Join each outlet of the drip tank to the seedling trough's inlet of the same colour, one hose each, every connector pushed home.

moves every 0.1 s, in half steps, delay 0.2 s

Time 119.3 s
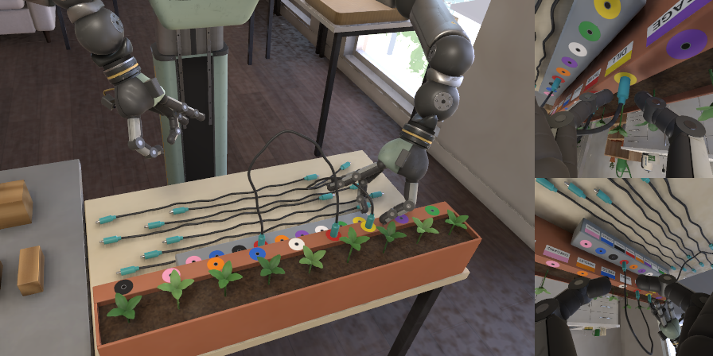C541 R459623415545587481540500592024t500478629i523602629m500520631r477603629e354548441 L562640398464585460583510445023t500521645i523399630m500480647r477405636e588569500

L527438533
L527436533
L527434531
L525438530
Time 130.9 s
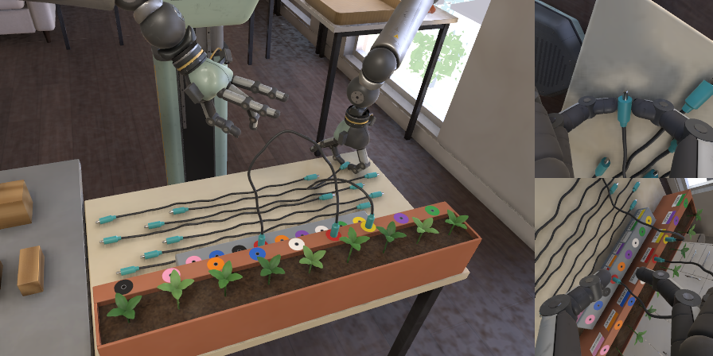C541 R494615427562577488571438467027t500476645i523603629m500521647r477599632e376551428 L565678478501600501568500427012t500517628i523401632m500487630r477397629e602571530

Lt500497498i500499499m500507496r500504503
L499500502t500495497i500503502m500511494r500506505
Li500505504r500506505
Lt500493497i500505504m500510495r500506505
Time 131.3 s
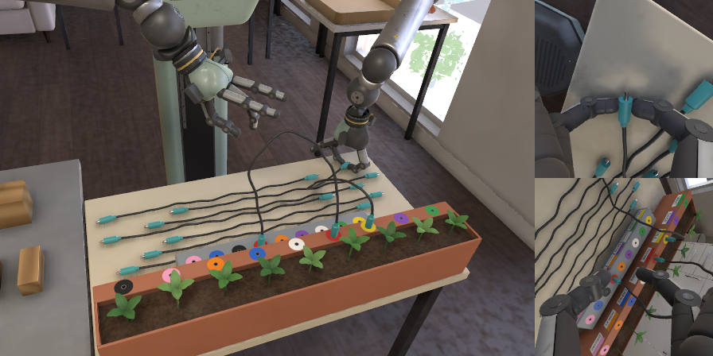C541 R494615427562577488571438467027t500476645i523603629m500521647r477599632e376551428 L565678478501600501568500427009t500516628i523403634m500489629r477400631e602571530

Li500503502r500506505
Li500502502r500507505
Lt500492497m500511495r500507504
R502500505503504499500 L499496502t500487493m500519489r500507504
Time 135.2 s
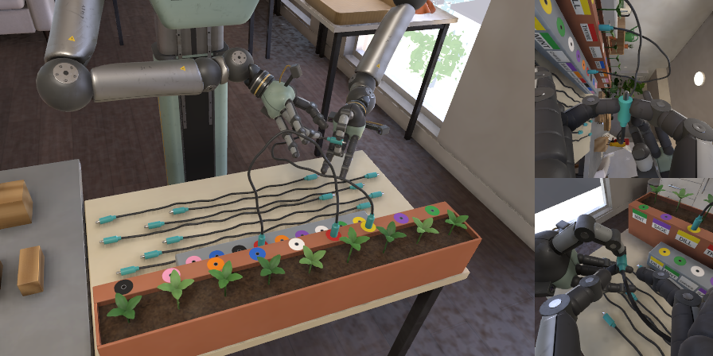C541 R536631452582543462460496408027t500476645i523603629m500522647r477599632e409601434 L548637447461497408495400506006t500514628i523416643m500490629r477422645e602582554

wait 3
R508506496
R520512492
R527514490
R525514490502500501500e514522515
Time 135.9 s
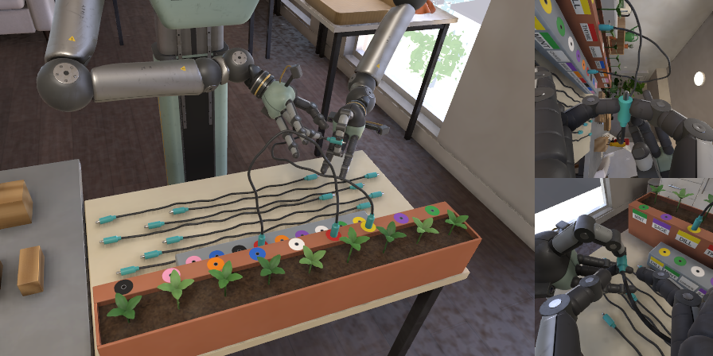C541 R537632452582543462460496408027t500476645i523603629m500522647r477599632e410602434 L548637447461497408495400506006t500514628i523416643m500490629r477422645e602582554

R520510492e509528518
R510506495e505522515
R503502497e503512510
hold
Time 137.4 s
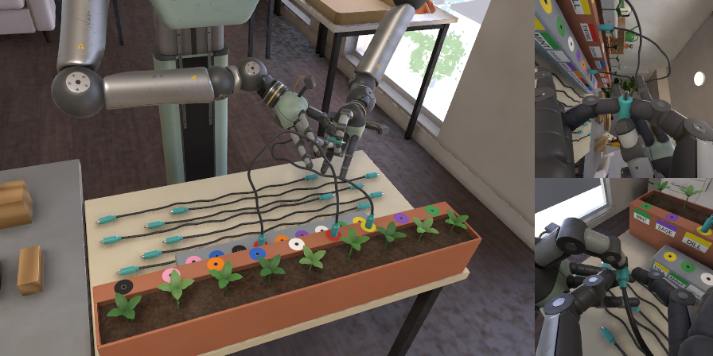C541 R544636449582544463460497408017t500481645i523603629m500516647r477599633e413607438 L548637447461497408495400506006t500514628i523416643m500490629r477422645e602582554

Rt500504500m500495500
Rt500501500i500499501m500497499
Rt500507497i500496504m500488494r500502498
Rt500513494i500494505m500480489r500499501
Rt500515493i500494505m500477488r500496503
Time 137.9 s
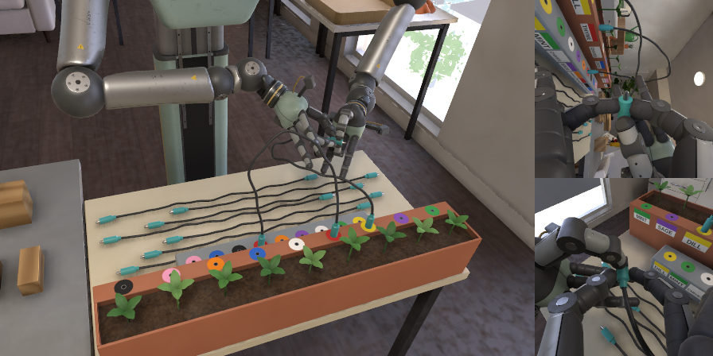C541 R544636449582544463460497408011t500484645i523603629m500512648r477599633e413607438 L548637447461497408495400506006t500514628i523416643m500490629r477422645e602582554

R499498504t500515493i500494505m500477488r500494504
Ri500494505r500494504
Ri500494505r500493504
Ri500494504r500493504
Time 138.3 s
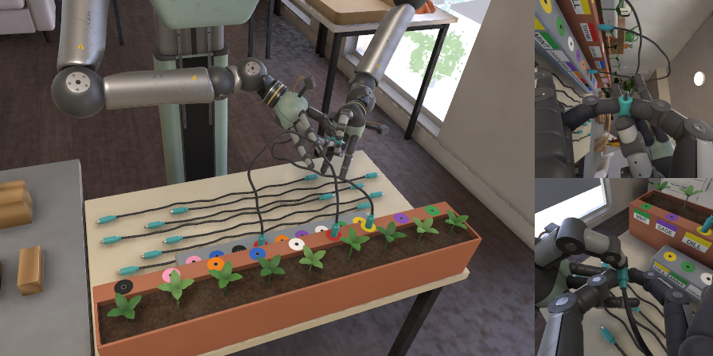C541 R544636449582544463460497408008t500485644i523596635m500511646r477593637e413607438 L548637447461497408495400506006t500514628i523416643m500490629r477422645e602582554

Ri500496503r500493504
Ri500497502r500493504
Rt500519491i500497502m500470483r500493504 Lt500488493i500497498m500518489
Rt500528485i500499500m500460472 Lt500497498i500499500m500505498
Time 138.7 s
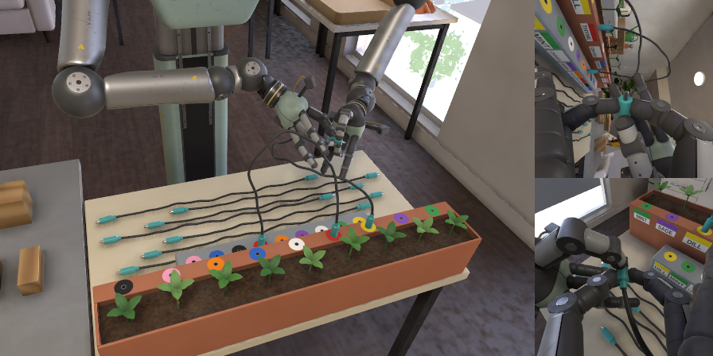C541 R544636449582544463460497408008t500485644i523590639m500511646r477586641e413607438 L548637447461497408495400506006t500514628i523416643m500490629r477422645e602582554

Rt500528484i500499500m500459471r500496502 Lt500501500m500501500
Ri500499501 Lm500501500
Ri500495503 Lt500501500m500500499
Rr500499500 Li500501501m500500499
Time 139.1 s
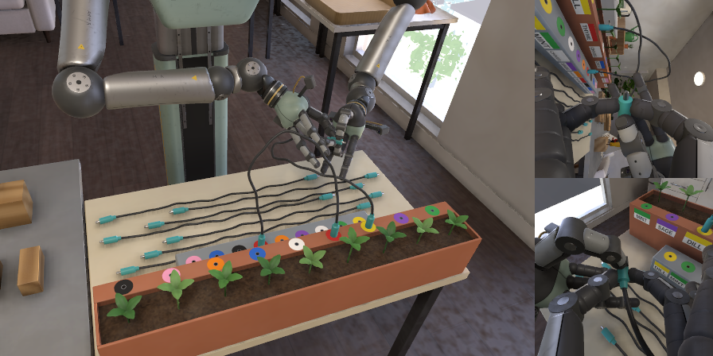C541 R544636449582544463460497408007t500486644i523588641m500511646r477580644e413607438 L548637447461497408495400506009t500515628i523416643m500489630r477422645e602582554

Ri500499500m500458470r500499500 Lt500503500i500497498m500495500r500496498
Ri500499500 Lt500507500i500491494m500491500r500488494
Lt500508500i500493495m500490500r500483491
Ri500497502 Lt500505501i500488491m500495501r500484490
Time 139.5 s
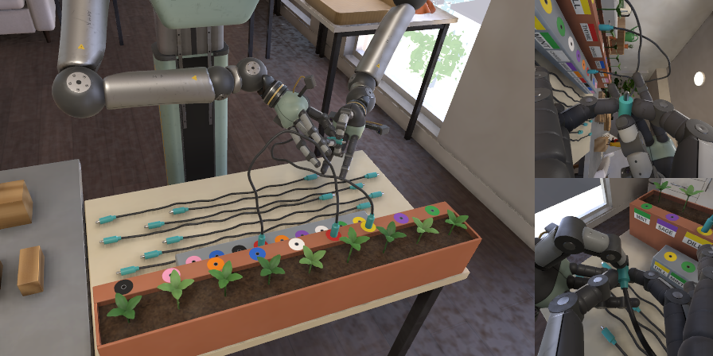C541 R544636449582544463460497408007t500486644i523583643m500511646r477578645e413607438 L548637447461497408495400506012t500517628i523415642m500487630r477422644e602582554

Ri500496502 Lt500501501i500493494r500488491
Li500491493r500495496
Ri500499500 Li500493494r500495496
Ri500499500 Lt500499500i500494495
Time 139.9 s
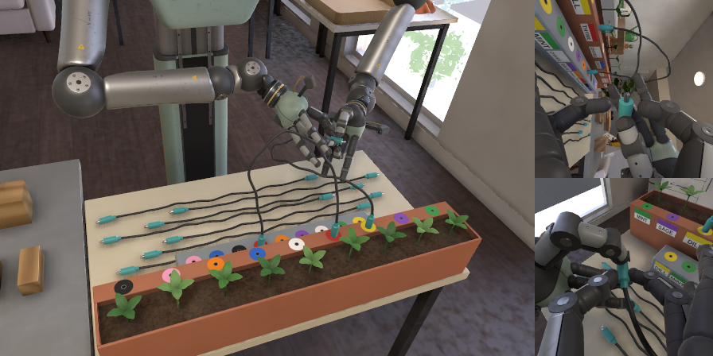C541 R544636450582544463460497408007t500486644i523582644m500511646r477578645e413607438 L548637447461497408495400506026t500523629i523405636m500479631r477405635e602582554

Lr500496496
Ri500497501 Li500496497r500497497
L501498503r500497497
L510498508i500498498
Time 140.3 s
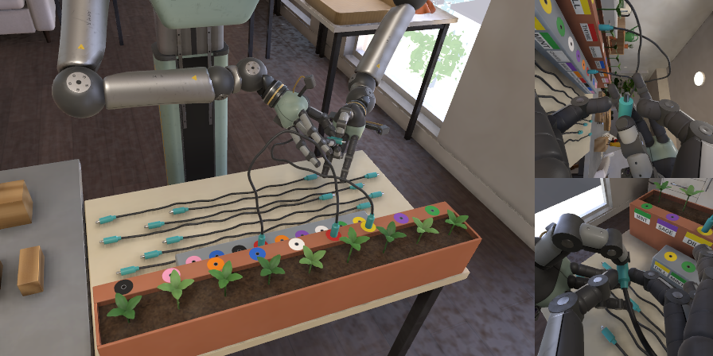C541 R544636449582544463460497408007t500486644i523579644m500511646r477578645e413607438 L548637447461497408495400506025t500522629i523400632m500480631r477400632e602582554

R496498501 L520498516
R495498502 L534498525
R492498504497500501500 L548498532
R490498505495496502500 L566500542
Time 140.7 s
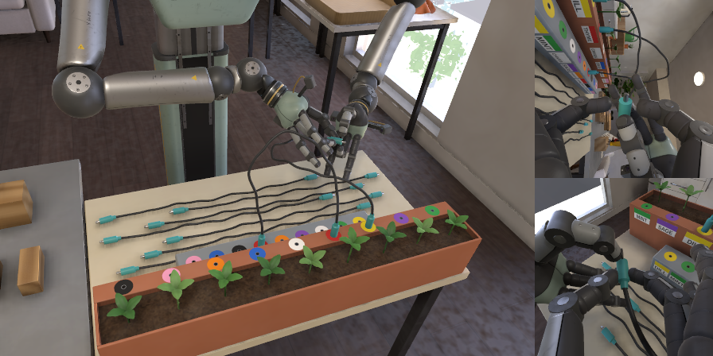C541 R544636449582544463460497408007t500486644i523577645m500511646r477578645e413607438 L551637448461497408495400506025t500522629i523397629m500480631r477401632e603581556

R488496504492490506500 L573500551502500501500r500496496
R491496501485482512500 L571502552506498500500
R497494497479476516500 L562502545513494498500
R499492496474470520500e504462476 L549508536526490499500
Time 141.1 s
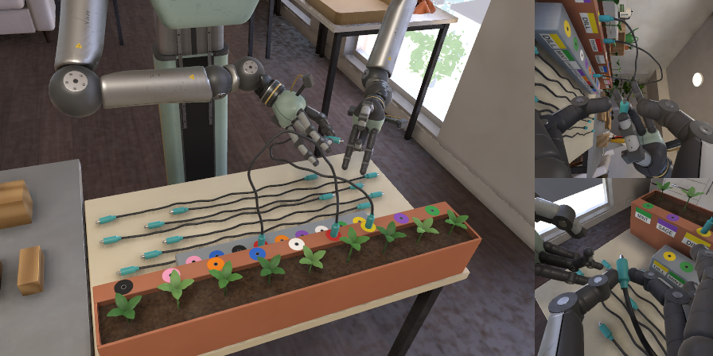C541 R542636450582544464464493407007t500486644i523577645m500511646r477578645e411606437 L565637457461497408495400505025t500522629i523397629m500480631r477401632e603576565

R500492494471466522500e510452472 L534510529536486500500
R500492494471466524500e514450473 L525512526542484500500
R500492494471466524500e521450476 L519512524545484499500
R504490495471466524500e526446475 L517512523547482500500
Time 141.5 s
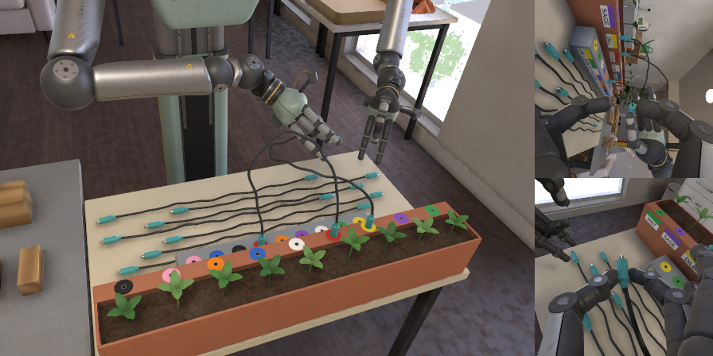C541 R543634449583550473487471405007t500486644i523577645m500511646r477578645e411599432 L576639466468514406496401486025t500522629i523397629m500480631r477401632e602566577

R504492495471466522500e528446480 L517514523547482500500
R504490495471466524500 L520514522547482500500
R502490494472466524500 L521514520547482498500
R504488495471466524500 L521514520549482498500
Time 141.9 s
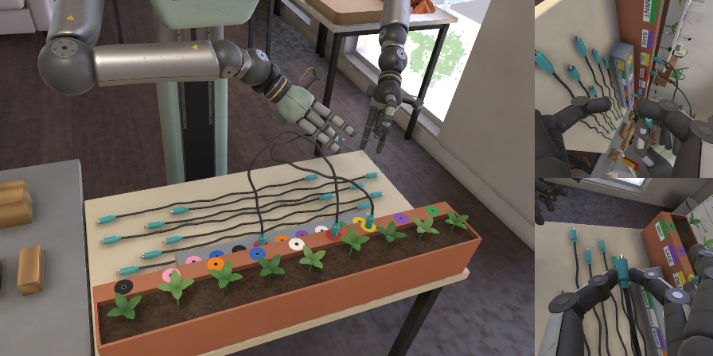C541 R544633448579559482520448417007t500486644i523577645m500511646r477578645e418585426 L582644471482549415502413450025t500522629i523397629m500480631r477401632e597556589

R503492497471466524500 L520514522549482500500
R503492497471466524500 L518516521547482500500
R501492496476470521500e537446496 L517514517541486498500
R501494498485484512500e524464498 L509506510526492499500
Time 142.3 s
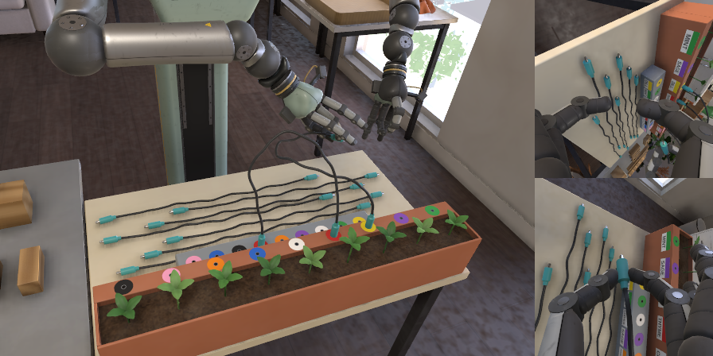C541 R545632447572568487546439436007t500486644i523577645m500511646r477578645e423576425 L586647476491573432510433426025t500522629i523397629m500480631r477401632e597554589

hold
R497496501500500500500
L496498501500500500500
hold
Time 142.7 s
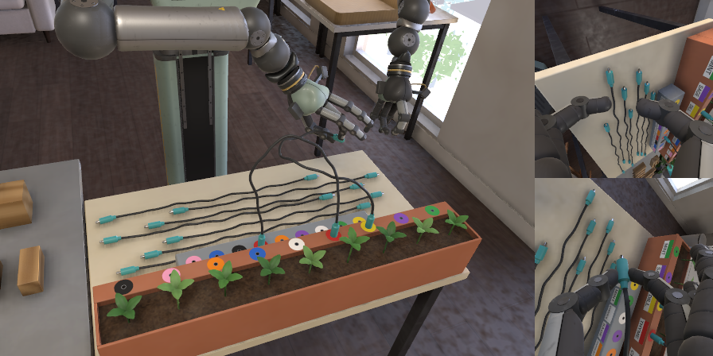C541 R545631446567573488560437451007t500486644i523577645m500511646r477578645e428569424 L589650478495585447516448416025t500522629i523397629m500480631r477401632e599556585

hold
R501498498488486509500 L506508508519492500500
R502496494475470517500 L516514516539484499500
R506498489470462519500 L522516516547482500500
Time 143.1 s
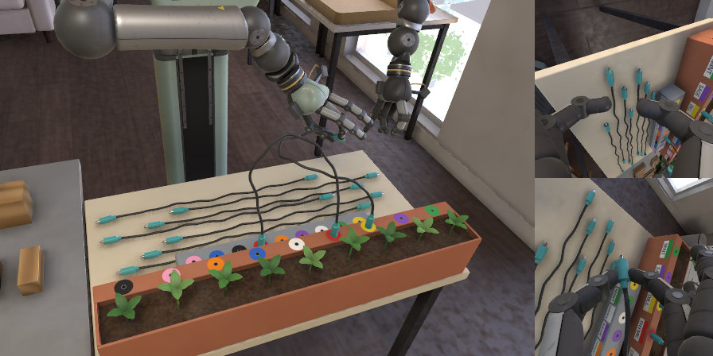C541 R545631446567573488560437451007t500486644i523577645m500511646r477578645e428569424 L589650478495585447516448416025t500522629i523397629m500480631r477401632e599556584

R505504485470462519500 L522516516547482500500
R505506485473462516500 L519514517545482499500
R503508484473462516500 L517512517543484498500e511520402
R503508484471462515500 L511510512532488499500
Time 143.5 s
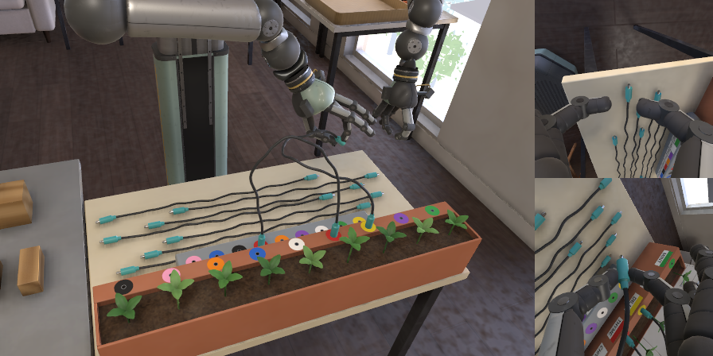C541 R547632444560579489577439482007t500486644i523577645m500511646r477578645e434562425 L593654482499597475527476407025t500522629i523397629m500480631r477401632e604562570

R506508483471462515500e532468511 L508504507522492499500
R508508484471462515500e531470513
R507506481471460515500e531472513 L499500504504498499500
R506508483473462516500e529476514
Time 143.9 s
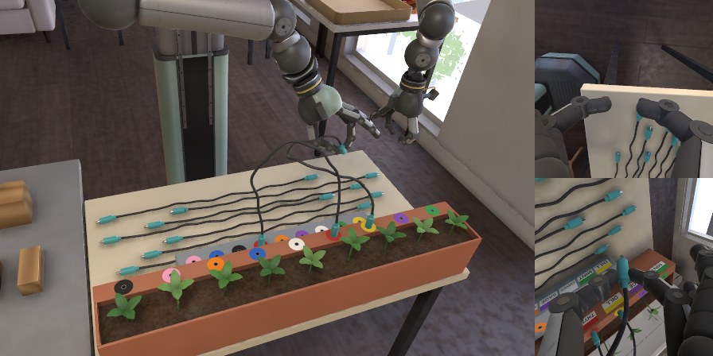C541 R548634440554583489583448517007t500486644i523577645m500511646r477578645e440556427 L597656485500600499536499407025t500522629i523397629m500480631r477401632e606565555

R506508483472462513500e531478515
R507508481472460513500e530476517
R506510483471460515500
R506508483471462515500
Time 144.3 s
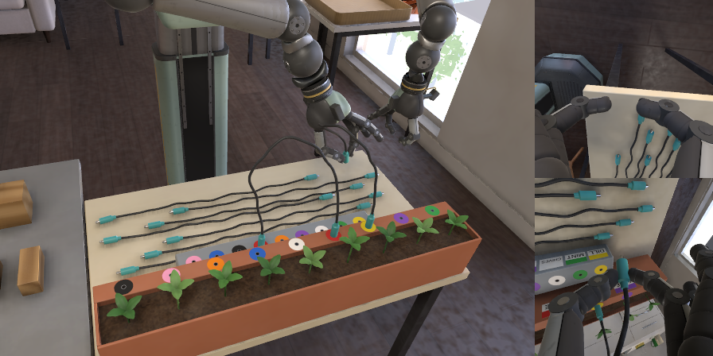C541 R551636435548586485576467556007t500486644i523577645m500511646r477578645e448548431 L597657486500600501537501407025t500522629i523397629m500480631r477401632e606565554

R506508483471462515500
R505512479476466513500
R509516474479472512500
R513524462485482507500
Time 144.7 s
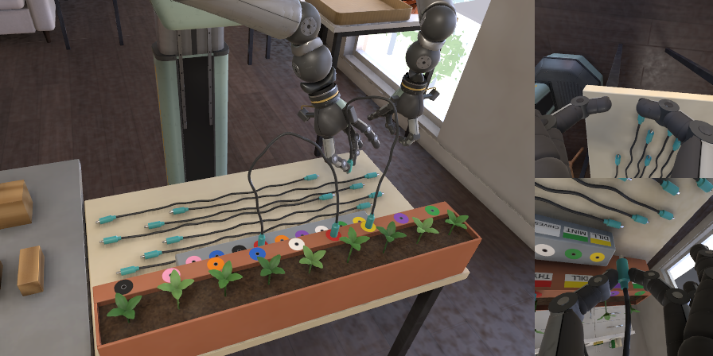C541 R552639431544588481561486578007t500486644i523577645m500511646r477578645e453545434 L597657486500600501537501407025t500522629i523397629m500480631r477401632e606565554

R517534453490488503500
R515538450
R515536450
R513526462500500500500
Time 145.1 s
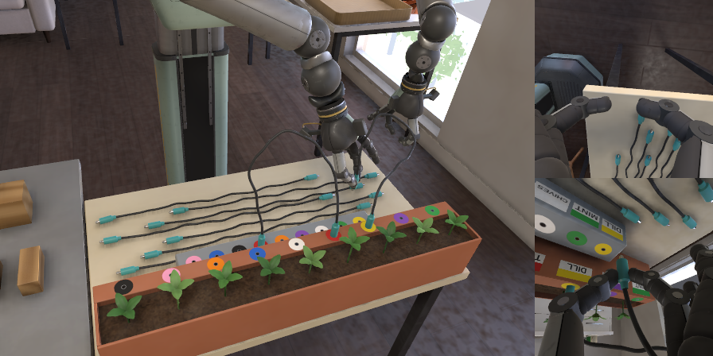C541 R556645422542588477548500588007t500486644i523577645m500511646r477578645e459550437 L597657486500600501537501407025t500522629i523397629m500480631r477401632e606565554

R506516477
R501506490
L497496501
hold
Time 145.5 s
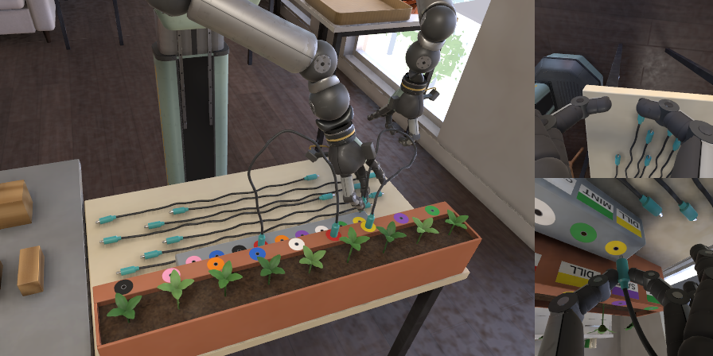C541 R559651414542588477547500588007t500486644i523577645m500511646r477578645e461554439 L597657486500600501537501407025t500522629i523397629m500480631r477401632e606565554

hold
hold
hold
R496500501501500498500
R497504497504500495500
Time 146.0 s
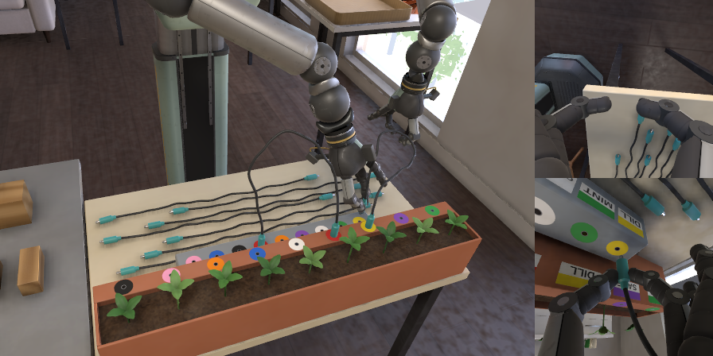C541 R559651414542588477547500588007t500486644i523577645m500511646r477578645e461555439 L597656486500600501537501407025t500522629i523397629m500480631r477401632e606565554

R496508494505500493500
R496508492505500491500
R496508494505500491500
R495508496505500493500
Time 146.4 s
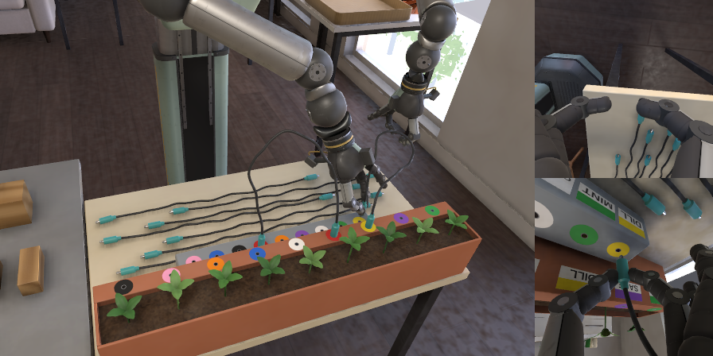C541 R559653413546586480547495588007t500486644i523577645m500511646r477578645e459557437 L597656486500600501537501407025t500522629i523397629m500480631r477401632e606565554

R497508497502500494500
R498506499
R497508503
R497506503
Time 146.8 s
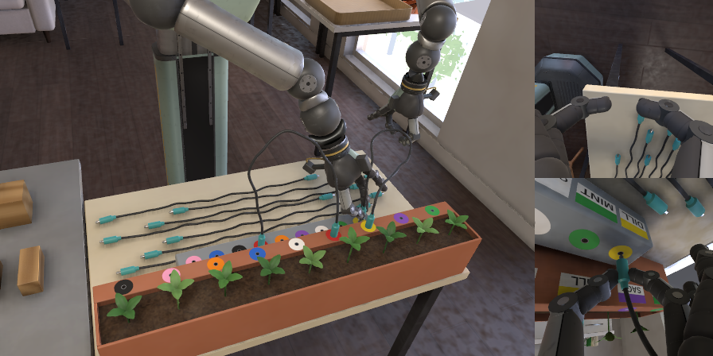C541 R559655412550585482547492588007t500486644i523577645m500511646r477578645e457559436 L597656486500600501537501407025t500522629i523397629m500480631r477401632e606565554

R497496501
hold
hold
hold
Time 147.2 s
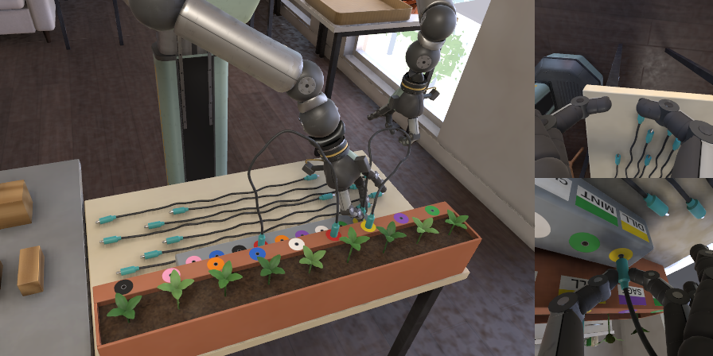C541 R559655412550585482547492588007t500487644i523577645m500511646r477578645e456560435 L597656486500600501537501407025t500522629i523397629m500480631r477401632e606565554

hold
hold
R497498501
hold
R497492503
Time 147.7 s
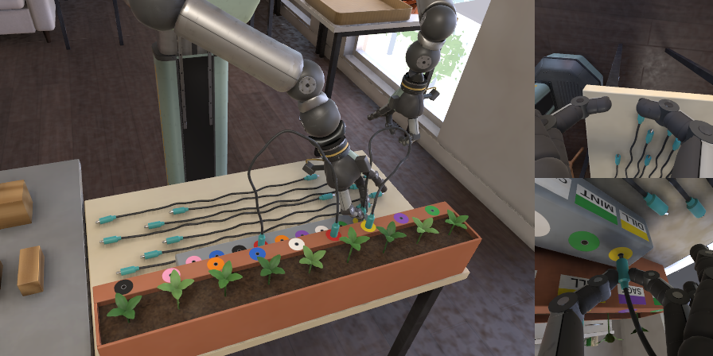C541 R559655412550585482547492588007t500487643i523577645m500511646r477578645e456559435 L597656486500600501537501407025t500522629i523397629m500480631r477401632e606565554

R497488503
R497486501
hold
R497498501
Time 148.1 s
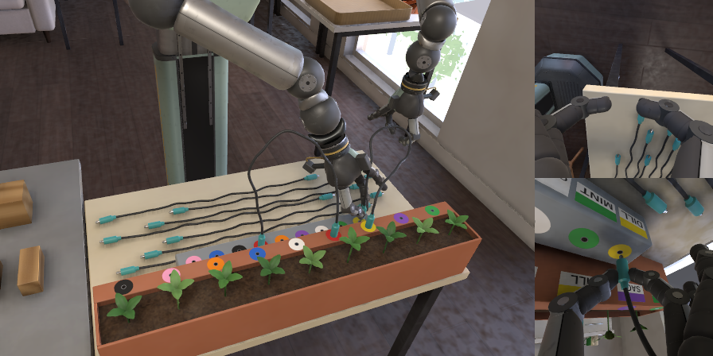C541 R559654412550585482547492588007t500487643i523577645m500511646r477578645e456559435 L597656486500600501537501407025t500522629i523397629m500480631r477401632e606565554

R496506501
R496510501
R497508501
R497506501
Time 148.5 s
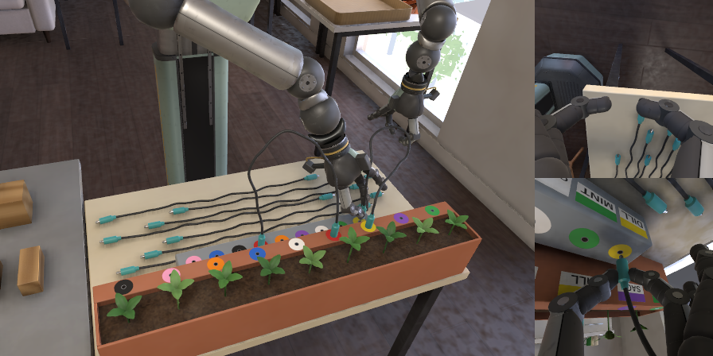C541 R559654412550585482547492588007t500487643i523577645m500511646r477578645e456559435 L597656486500600501537501407025t500522629i523397629m500480631r477401632e606565554

R497506501
R497508501
R497510501
R497510503
